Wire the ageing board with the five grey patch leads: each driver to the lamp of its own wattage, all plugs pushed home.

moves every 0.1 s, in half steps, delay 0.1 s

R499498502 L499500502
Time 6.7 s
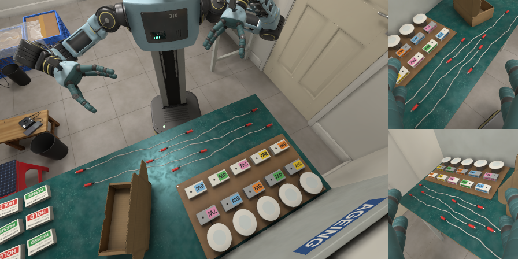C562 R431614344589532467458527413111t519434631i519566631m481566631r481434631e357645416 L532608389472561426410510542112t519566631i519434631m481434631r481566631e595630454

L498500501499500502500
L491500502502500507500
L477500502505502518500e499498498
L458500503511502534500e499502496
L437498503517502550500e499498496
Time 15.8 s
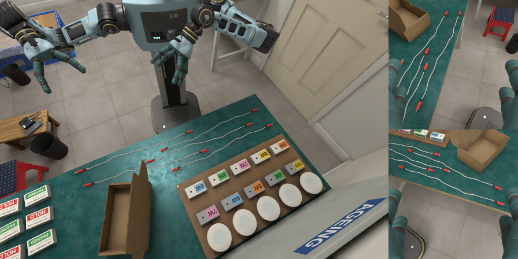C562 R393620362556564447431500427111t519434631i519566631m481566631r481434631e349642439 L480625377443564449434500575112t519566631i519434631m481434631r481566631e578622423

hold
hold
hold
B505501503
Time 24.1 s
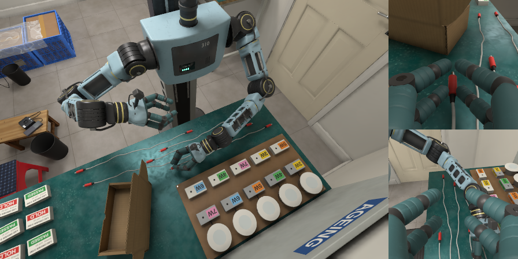C562 R485623332586539532535502406027t519479631i519522631m481522631r481479631e391644357 L489686306417536458455500589003t519509631i519491631m481488632r481511632e582660390

L528464504498508485500m500510496r500492496
L551444504497516474500r500491496
L574428504495520465500m500511496
L590422506493524459500m500511495r500490496
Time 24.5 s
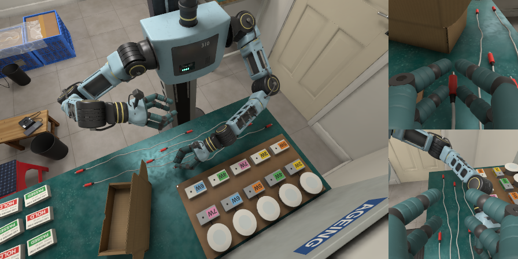C562 R485623332586539532535502406027t519479631i519522631m481522631r481479631e391644357 L495679306419544462461507592003t519509631i519491631m481488632r481511632e587653387

L600424507491526456500m500512495
L608428507491528456500r500490495
L612436506493528457500m500512495r500489495e539418494
L616442507494528455500e534426499
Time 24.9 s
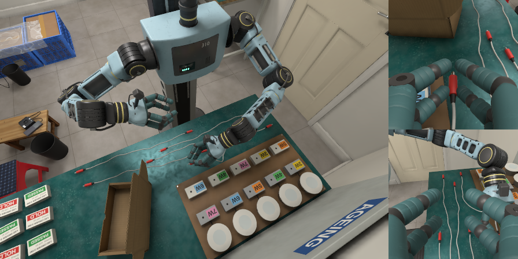C562 R485623332586539532535502406027t519479631i519522631m481522631r481479631e391644357 L514667307428563472480520596003t519509631i519491631m481489632r481511632e595640386

L620450508494528455500m500513494e529428500
L622456508494528455500r500488495
L625462507494528455500m500514494
L625468507492528454500m500514494
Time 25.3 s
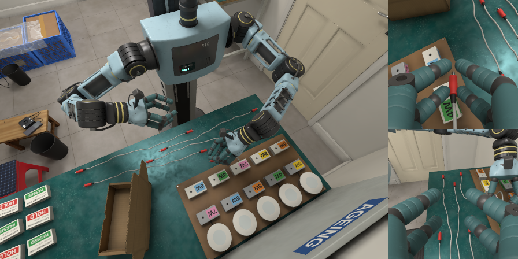C562 R485623332586539532535502406027t519479631i519522631m481522631r481479631e391644357 L533660308441578478500527596003t519509631i519491631m481489632r481511632e600630387

L626472508492528454500r500487494
L626478508494528455500m500514493r500486494
L628484508494528455500m500515493
L628490508494528455500e514458510
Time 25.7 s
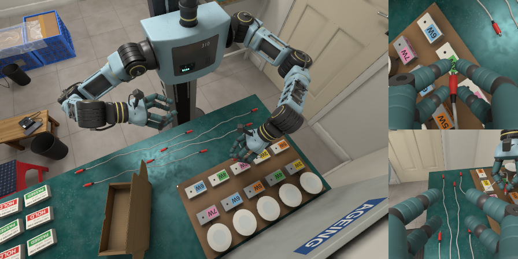C562 R485623332586539532535502406027t519479631i519522631m481522631r481479631e391644357 L554657308459589482521529593003t519509631i519491631m481489631r481511632e602623389

L626494508492528454500m500515493r500485493
L628500510492528452500
L626504509492528452500m500516493r500484493
L628512510494528453500
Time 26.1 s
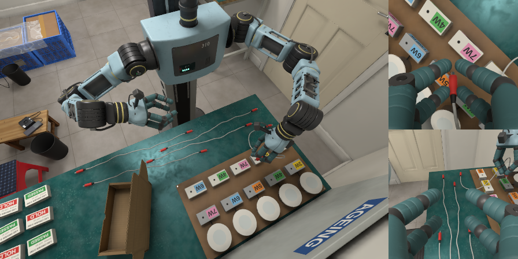C562 R485623332586539532535502406027t519479631i519522631m481522631r481479631e391645357 L571658309477596482539526588003t519509631i519491631m481489631r481511632e605618391

L626518509494528455500
L626526509494526455500m500517492r500483492
L622536508492526454500e520498524
L618546509492528454500e521498529
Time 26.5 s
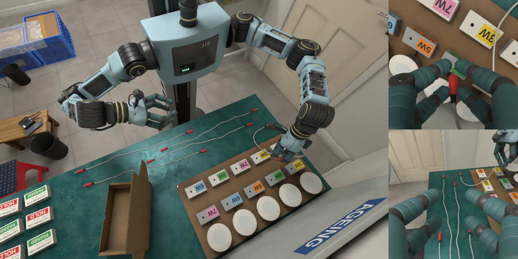C562 R485623332586539532535502406027t519479631i519522631m481522631r481479631e391644357 L594662310500598480559516579003t519509631i519491631m481489631r481511632e608617395

L609558509492528454500r500482492e521506529
L597570510493526457500m500518492
L575572508494524461500
L550564505494518469500m500518491r500481491
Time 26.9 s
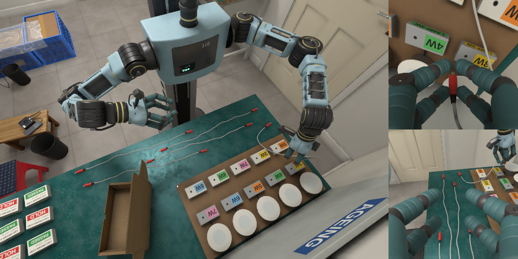C562 R486623332586540532535502406027t519479631i519522631m481522631r481479631e391645357 L608671310517595475571506571003t519509631i519491631m481489632r481511632e612619399

L528546505496512478500m500519491
L514526504
Lr500480491
hold
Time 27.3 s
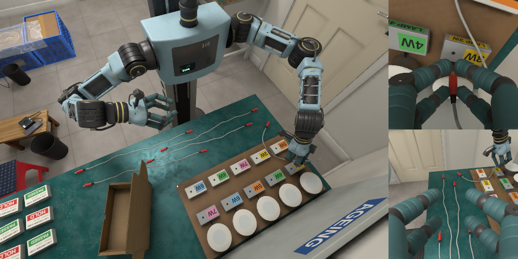C562 R485623332586540532535502406027t519479631i519522631m481522631r481479631e391645357 L612677310525593472575500567003t519509631i519491631m481489632r481511632e613621401

Lm500520491
Lm500520490r500480490
L499502502r500479490
L497522503499500498500m500521490
L495542505500500494500
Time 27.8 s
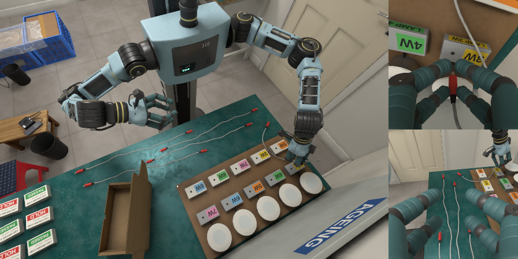C562 R485623332586540532535502406027t519479631i519522631m481522631r481479631e391645357 L612678310525593472575500567003t519509631i519491631m481489632r481511632e612621401

L495552505r500479490
L496548505r500478489
L499538504m500522489
L499530504
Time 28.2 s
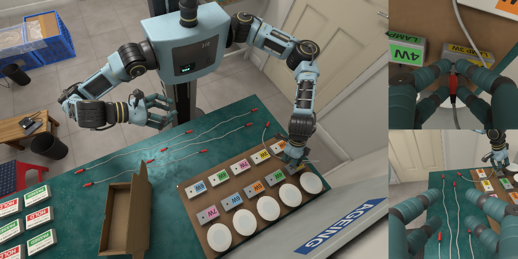C562 R485623332586540532535502406027t519479631i519522631m481522631r481479631e391645357 L611685311527592472575498567003t519509631i519491631m481489632r481511632e612624400

L499524502
L499520502m500523489r500477489
Lr500477488
L501512502
